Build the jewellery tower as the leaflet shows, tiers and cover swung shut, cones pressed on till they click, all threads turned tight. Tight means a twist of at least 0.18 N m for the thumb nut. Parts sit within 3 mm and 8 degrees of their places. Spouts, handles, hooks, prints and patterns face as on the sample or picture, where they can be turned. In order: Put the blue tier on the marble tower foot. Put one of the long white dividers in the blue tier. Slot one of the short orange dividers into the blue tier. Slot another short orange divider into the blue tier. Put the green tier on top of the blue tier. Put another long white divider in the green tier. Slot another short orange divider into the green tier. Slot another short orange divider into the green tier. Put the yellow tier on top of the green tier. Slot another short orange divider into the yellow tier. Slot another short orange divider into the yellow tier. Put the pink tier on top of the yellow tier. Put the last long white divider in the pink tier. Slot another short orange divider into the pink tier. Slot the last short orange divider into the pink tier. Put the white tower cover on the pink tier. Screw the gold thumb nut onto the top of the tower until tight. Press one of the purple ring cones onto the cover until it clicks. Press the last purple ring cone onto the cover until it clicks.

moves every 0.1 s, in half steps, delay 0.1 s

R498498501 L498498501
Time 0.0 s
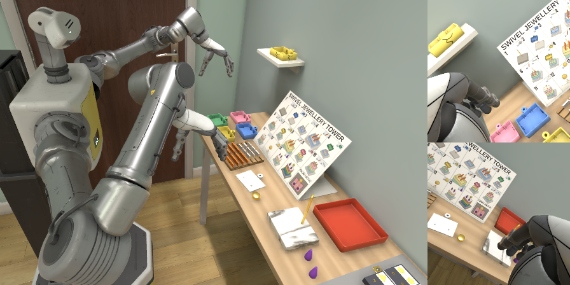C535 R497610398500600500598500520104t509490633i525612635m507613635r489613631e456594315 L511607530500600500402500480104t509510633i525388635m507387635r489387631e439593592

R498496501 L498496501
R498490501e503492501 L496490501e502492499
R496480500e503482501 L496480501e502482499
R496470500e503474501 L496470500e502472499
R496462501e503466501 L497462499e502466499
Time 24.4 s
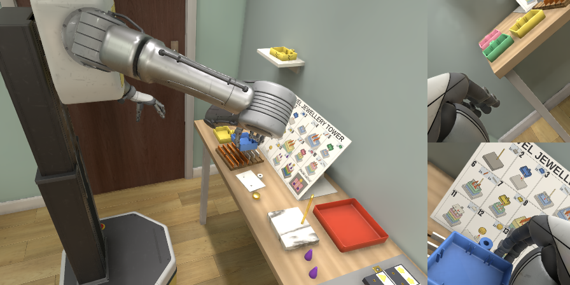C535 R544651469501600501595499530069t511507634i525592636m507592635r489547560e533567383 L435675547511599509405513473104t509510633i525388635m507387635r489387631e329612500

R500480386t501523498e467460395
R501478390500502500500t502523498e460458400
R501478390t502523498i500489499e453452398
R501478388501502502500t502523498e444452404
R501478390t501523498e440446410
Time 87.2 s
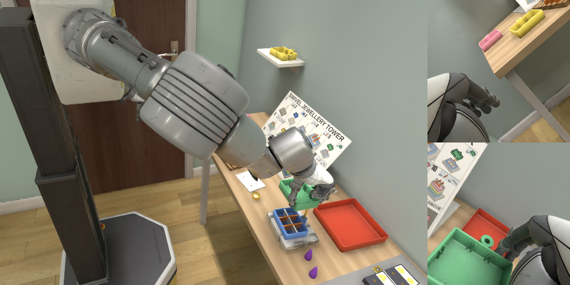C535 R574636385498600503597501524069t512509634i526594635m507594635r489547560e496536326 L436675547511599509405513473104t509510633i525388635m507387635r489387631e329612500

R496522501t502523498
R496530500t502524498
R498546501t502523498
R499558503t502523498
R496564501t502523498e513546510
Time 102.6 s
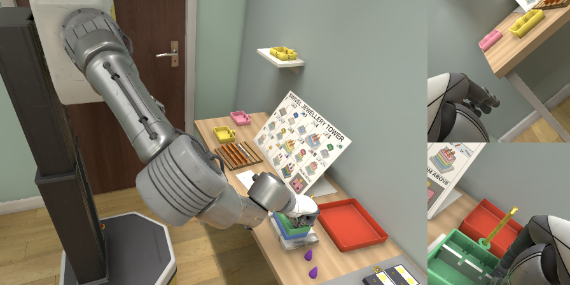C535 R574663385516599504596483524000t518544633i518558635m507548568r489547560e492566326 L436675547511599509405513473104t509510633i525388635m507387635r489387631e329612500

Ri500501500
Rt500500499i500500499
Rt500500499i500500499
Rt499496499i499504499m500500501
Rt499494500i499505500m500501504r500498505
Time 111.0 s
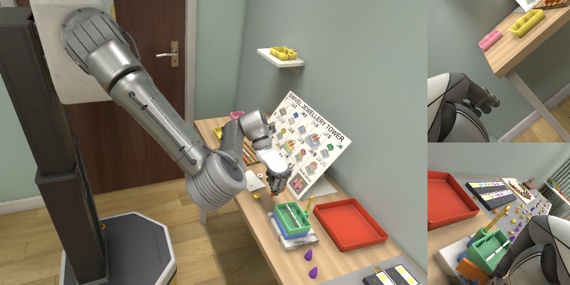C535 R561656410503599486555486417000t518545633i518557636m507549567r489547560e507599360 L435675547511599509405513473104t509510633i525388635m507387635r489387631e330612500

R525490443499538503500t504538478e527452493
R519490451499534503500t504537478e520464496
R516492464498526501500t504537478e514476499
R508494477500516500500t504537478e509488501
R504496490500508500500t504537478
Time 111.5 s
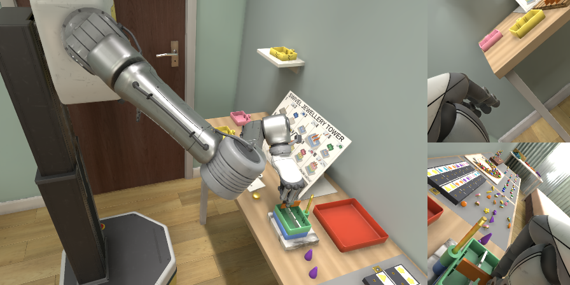C535 R567654398497599484528486405000t518545633i518557636m507549567r489547560e514587358 L436675547511599509405513473104t509510633i525388635m507387635r489387631e329612500

Rt504537478
Rt504537478
Rt504537478
Rt504537478
Rt504537478
Rt504537478
Rt504537478i510454469
Rt504537478
R496496501t504537478
Rt504537479
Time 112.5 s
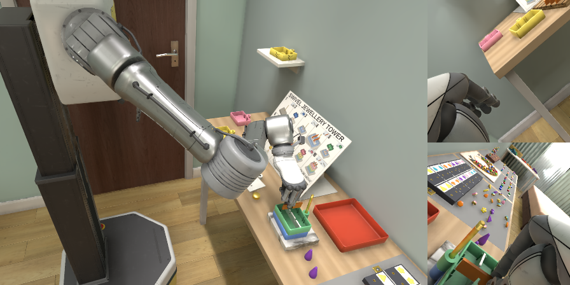C535 R567654397497599485526486405000t518545633i518557636m507549567r489547560e515586358 L436675547511599509405513473104t509510633i525388635m507387635r489387631e329612500

Rt504537479
Rt504537479
R498500501t504537479
R498506501496502500500t504537479e507494508
R497510499493502499500t504537479e510496513
R498510501t504537479e506500510
R498508501t504537479
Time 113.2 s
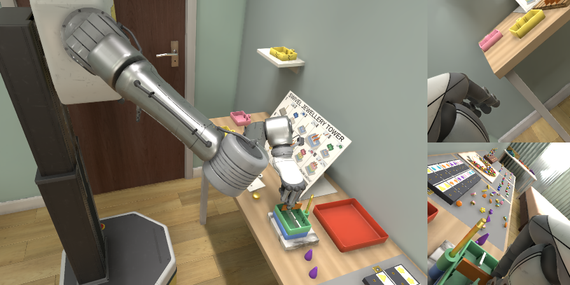C535 R567655397497598482526483405000t518545633i518557636m507549567r489547560e516586360 L435675547511599509405513473104t509510633i525388635m507387635r489387631e329612500

R498506501t504537479
R498504501t504537479
R498508501t504537479
R498512501t504537479
R496516500500500496500t504537479
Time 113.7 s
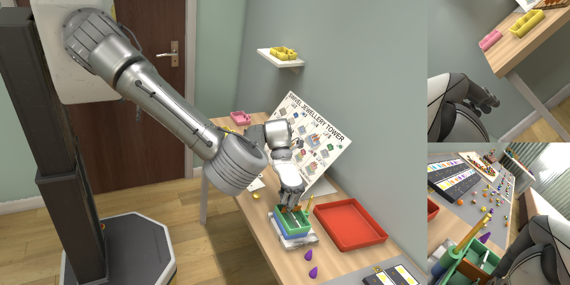C535 R567658397497598482525483405000t518545633i518557636m507549567r489547560e516587360 L435675547511599509405513473104t509510633i525388635m507387635r489387631e329612500

R494518500503500490500t503537479
R493518499504498488500t503537479
R495514498503498490500t503537479
Rt503537479
R498500501t503537479
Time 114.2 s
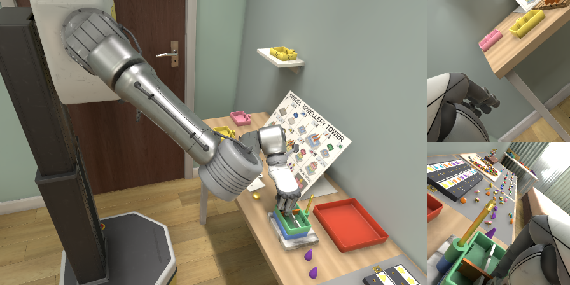C535 R567663396504599483525483405000t518545633i518557636m507549567r489547560e514589359 L435675547511599509405513473104t509510633i525388635m507387635r489387631e329612500

Rt503537479
Rt503537479
Rt502529486i507463479
Rt500510496i502486495
Rt500500499i500501500
Rt500500499
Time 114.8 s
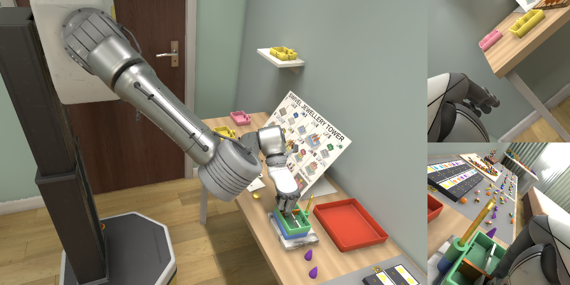C535 R567663396504599483525483405000t517544633i518557636m507549567r489547560e514590359 L435675547511599509405513473104t509510633i525388635m507387635r489387631e329612500

Ri500501500
Rt500500499i500501500
Rt500498500i500502499
Rt499494501i499506499m500499503r500499503
Rt499493502i499507499m500499505r500499506
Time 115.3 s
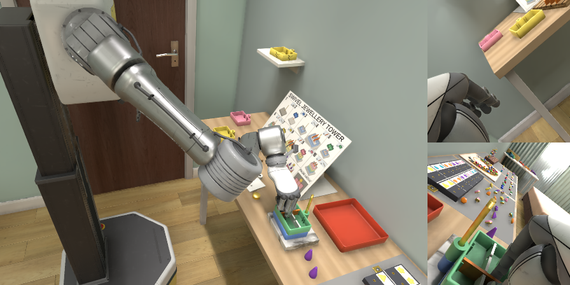C535 R567663397504599483525483405000t517542632i518560636m507549567r489547560e514590359 L436675547511599509405513473104t509510633i525388635m507387635r489387631e329612500

Rt499495501i499504500m500499509r500499506
R498494501t500499501m500500505r500499506
R498476501i500499500m500501504r500498505
R495458504500498500500m500500502r500498504
R486452525500486500500m500500502e508478493
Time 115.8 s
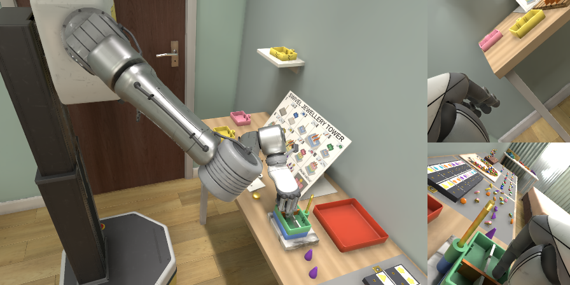C535 R567661396504599483525483405004t516536634i517566635m507548576r489545569e514589359 L436675547511599509405513473104t509510633i525388635m507387635r489387631e329612500

R476458548500474500500m500500502e511482500
R469476564500466500500m500500502e510494509
R467496569500464500500m500500502e509504516
R467506569500462500500
R467510569501462502500m500499501
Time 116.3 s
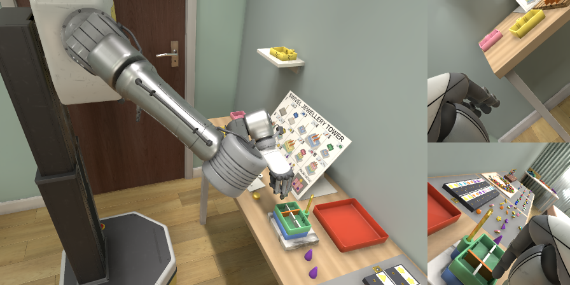C535 R561653409508598485546483413004t516536634i517565635m507548579r489543571e516586360 L435675547511599509405513473104t509510633i525388635m507387635r489387631e329612500

R467510569503462501500
R467508569503462501500e509506522
R465508570503462501500e510504526
R467508569500462500500e510506526
R467510569500460500500e509508529
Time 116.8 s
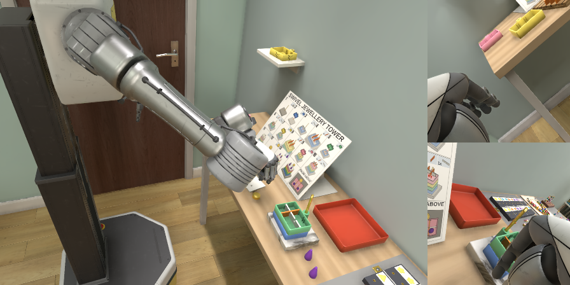C535 R553656427512599489574484435003t516536634i517565635m507547580r489543571e518589366 L435675547511599509405513473104t509510633i525388635m507387635r489387631e329612500

R467510569501462502500e508506527
R466510567503462501500e508504527
R466508567503462501500e509504529
R468508566503462501500e510504530
R469508568501462502500e510502530
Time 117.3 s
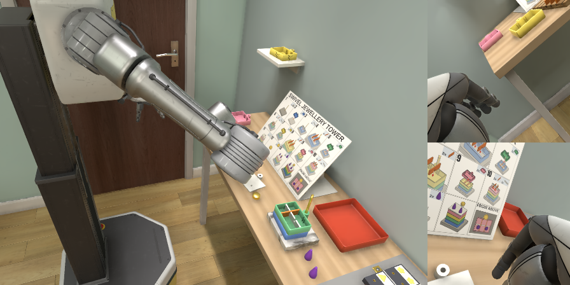C535 R545659446514599494592484465003t516536634i517565635m507547580r489543571e520590374 L435675547511599509405513473104t509510633i525388635m507387635r489387631e329612500

R469508568500462500500e509502533
R468508566502462499500e509500533
R466510567503462501500e511500532
R468508566501462502500e511498534
R469508568501462502500e510498535
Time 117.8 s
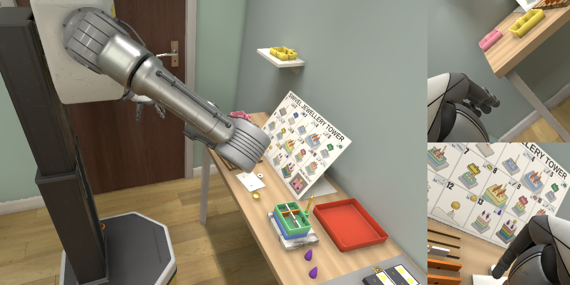C535 R537662465515599499599485499003t516536634i517565635m507547580r489543571e523591383 L435675547511599509405513473104t509510633i525388635m507387635r489387631e330612500

R469508568501462502500e510496535
R468510566501462502500e510496535
R469508564501464502500e508496536
R477506550501472502500e507494527
R484502535503480501500e505496517
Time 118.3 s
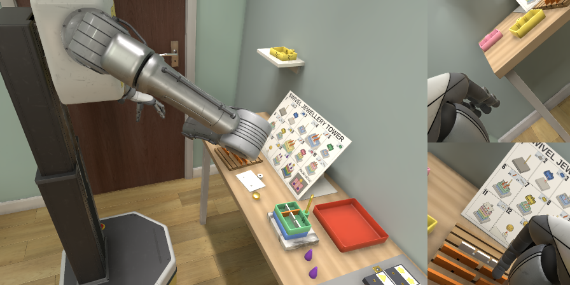C535 R529665483513599504593486533003t516536634i517565635m507547580r489543571e526590394 L435675547511599509405513473104t509510633i525388635m507387635r489387631e329612500

R490500517502488499500e503496507
R496500506
hold
hold
hold
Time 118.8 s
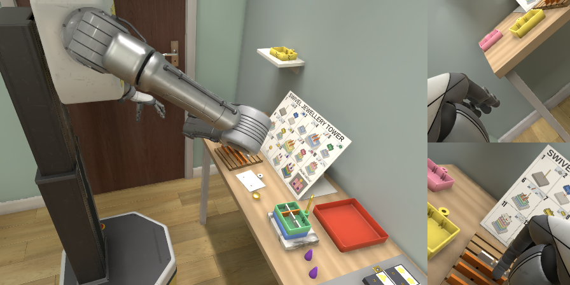C535 R527666489513599506590486542003t516536634i517565635m507547580r489543571e526590397 L435675547511599509405513473104t509510633i525388635m507387635r489387631e329612500

hold
hold
R499498496
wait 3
R496510500
R495522498
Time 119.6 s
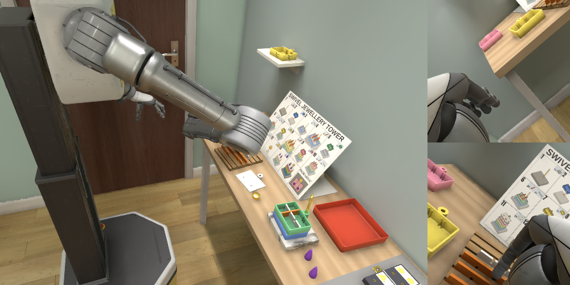C535 R527666488513599506590486542003t516536634i517565635m507547580r489543571e526590396 L435675547511599509405513473104t509510633i525388635m507387635r489387631e329612500

R495528498
R497528499
R497528499
R497524499e495510504
R497514499
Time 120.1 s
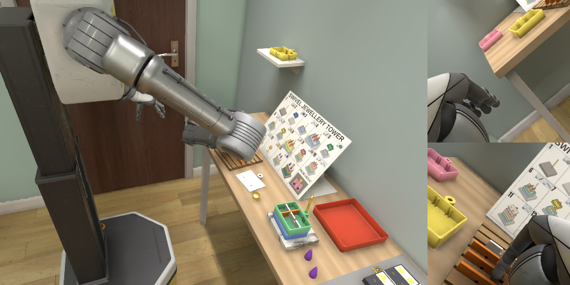C535 R526673488513599505590486542003t516536634i517565635m507547580r489543571e524594396 L435675547511599509405513473104t509510633i525388635m507387635r489387631e329612500

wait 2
Rt500502500i500499500
Rt501505500i500496500
hold
Rt501505500i501496500
Rt501505500i501496500
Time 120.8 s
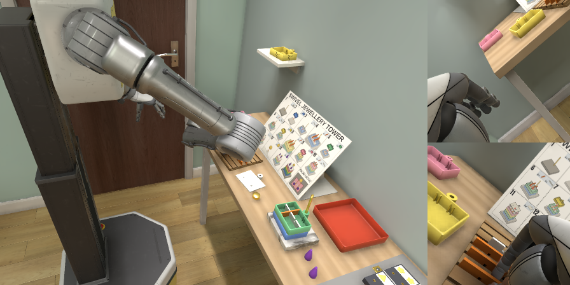C535 R526675488513599506590486542000t517540634i517562635m507547580r489543571e523595397 L435675547511599509405513473104t509510633i525388635m507387635r489387631e329612500

Ri501496500
Rt501507498i501493498
Rt503523489i504477489m500500498r500500498
Rt505537479i507464478m500500496r500500497
Rt506542474i509460473r500500497
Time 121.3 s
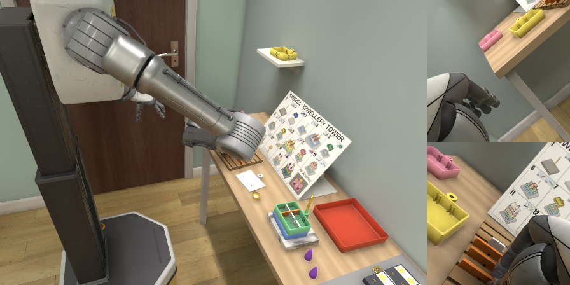C535 R526675488513599506590486542000t517544634i518559635m507547579r489543571e523595397 L435675547511599509405513473104t509510633i525388635m507387635r489387631e329612500

R499496498t506541475i509461474m500500497r500500497
R499484498t506541475m500500497r500500497
R499468498500502500500t505540476m500500497r500500497
R501446487500506500500t505540476i509460474m500500497r500500497e513474489
R505434470500514500500t505540476m500500497r500501497e515468479
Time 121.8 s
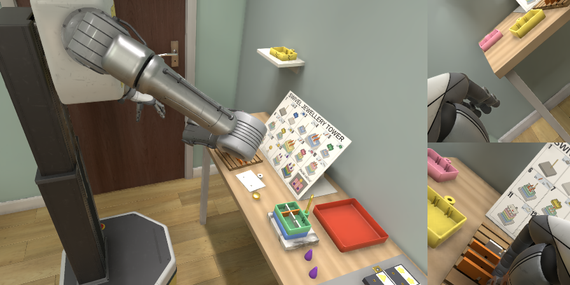C535 R526672488513599506590486542000t518546633i518559635m507547574r489543566e524594396 L435675547511599509405513473104t509510633i525388635m507387635r489387631e329612500

R509438447500526500500t505540476m500500497r500501497e508476467
R511452429497536499500t505540476m500500497e499492460
R513466419497538499500t505540476m500501497r500501498e493498455
R517476418497540499500t505540476e490500454
R521480418497542499500t505540476m500501498r500501499e489500457
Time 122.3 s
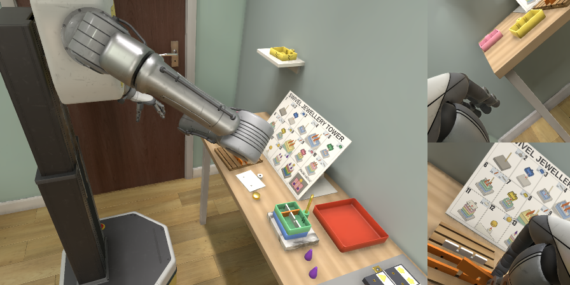C535 R529658473514599502597486519000t518546633i518559635m507547569r489545562e525589387 L435675547511599509405513473104t509510633i525388635m507387635r489387631e329612500

R523484418496542500500t505540476m500501499r499502499e489498457
R526490419496540500500t505540476e487498458
R528492420498540501500t505540476e487496456
R530494419498540501500t505540476e485496457
R532496418496540500500t505540476i509460473e486496458
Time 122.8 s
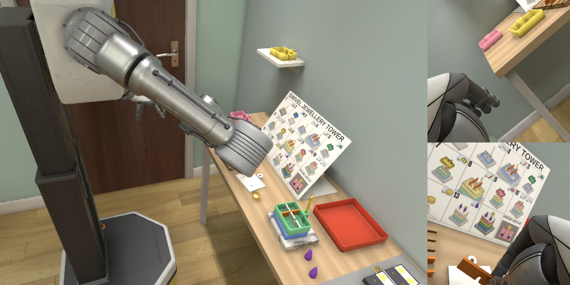C535 R536654452513599496598486483000t518546633i518559635m507549568r489547560e522588374 L435675547511599509405513473104t509510633i525388635m507387635r489387631e329612500

R533498420496540500500t505540476e487494462
R533498420497540499500t505540476e487492462
R535498421497540499500t505540476e486490465
R538498422498540501500t505540476e487490467
R538498422498540501500t505540476e488490470
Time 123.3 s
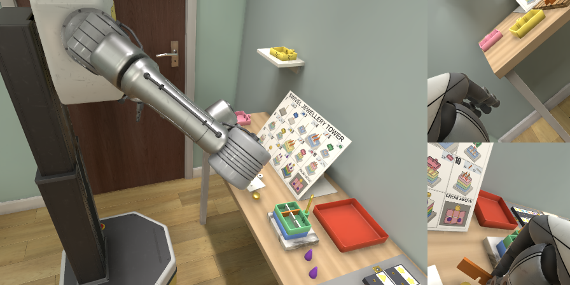C535 R545654430510599490585486449000t518546634i518558635m507549568r488547560e518586363 L435675547511599509405513473104t509510633i525388635m507387635r489387631e329612500

R539498424498540501500t505540476e489488472
R541498425498540501500t505540476e491488478
R541498425496540501500t505540476e494488481
R544496427496540501500t505540476e496488484
R547496428498540501500t505540476e497488486
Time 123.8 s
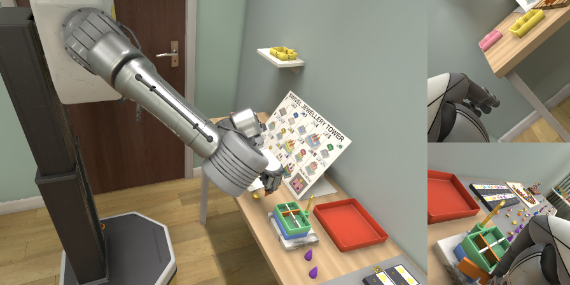C535 R556654409504599486561487422000t518546634i518558635m507549568r488547560e515582356 L436675547511599509405513473104t509510633i525388635m507387635r489387631e329612500

R545498430497538499500t505540476e498490490
R544498433497536499500t505540476e500492496
R537496447500530500500t505540476
R525496464500520500500t505540476
R512498482498510501500t505540476
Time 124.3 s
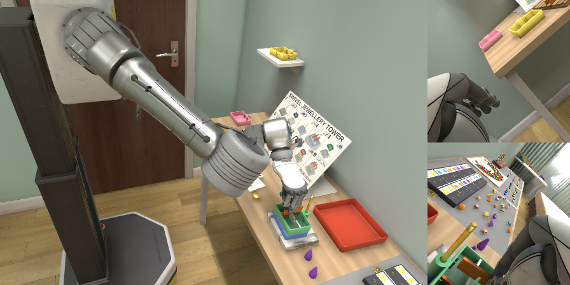C535 R568654391497599485531487406000t518546634i518558635m507549568r488547560e515580353 L436675547511599509405513473104t509510633i525388635m507387635r489387631e329612500

R504498494497504499500t505540476
Rt505540476
Rt504540476
Rt504540476
Rt504540476
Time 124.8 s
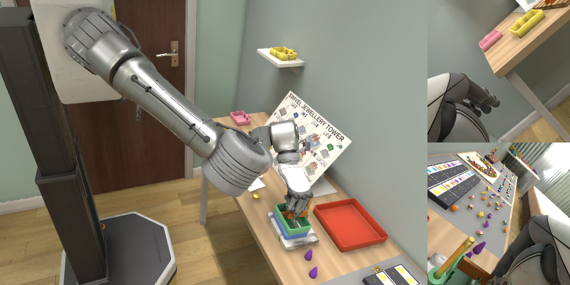C535 R569654389497599484527486405000t518546634i518558635m507549568r488547560e515580354 L436675547511599509405513473104t509510633i525388635m507387635r489387631e330612500

Rt504540476
R498496501t504540476
Rt504540476
R496494501t504539476
R497496503t504539476
Rt504539476
R498498501t504539477
Rt504539477i509459473
